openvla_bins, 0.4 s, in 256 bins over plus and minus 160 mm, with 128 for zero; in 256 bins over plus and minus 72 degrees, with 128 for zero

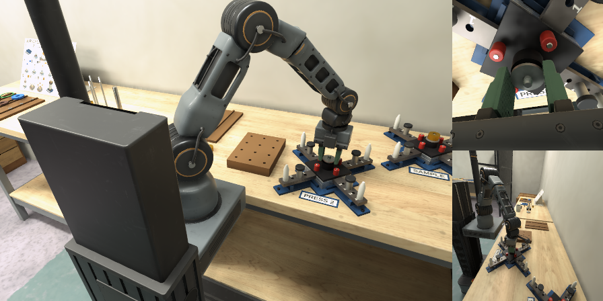R 313 18 909, 5 84 55, 88 22 -42, 36. Base. Camera 1465, -5 -84 -54

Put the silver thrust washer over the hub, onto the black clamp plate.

128 131 130 128 128 128 124 128 128 128
